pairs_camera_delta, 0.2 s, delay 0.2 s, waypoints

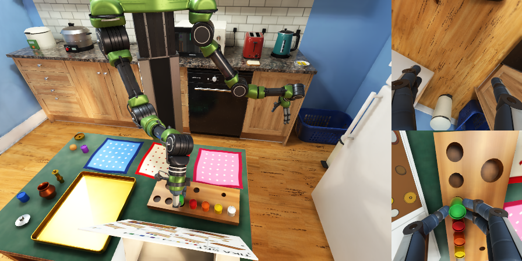R -62 263 740, 2 76 65, 15 -64 75, 21, tips 0 -20 145, 12 19 146, -12 18 147. L 583 -101 1330, 0 77 63, -32 -60 73, 126, tips 0 75 145, 12 -74 147, -12 -74 147. Base. Camera 1534, 0 -78 -63

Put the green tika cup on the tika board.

R: position x=+0 y=+6 z=+5 rotation rx=-0.3 ry=-0.1 rz=+0.0 grip=-14 thumb thumb_x=+0 thumb_y=+15 thumb_z=-6 index index_x=+0 index_y=-12 index_z=-4 middle middle_x=+0 middle_y=-14 middle_z=-5 | L: position x=-1 y=+0 z=-1 rotation rx=+0.0 ry=+0.0 rz=-0.1 | base forward=+0 left=+0 turn_left=+0.0
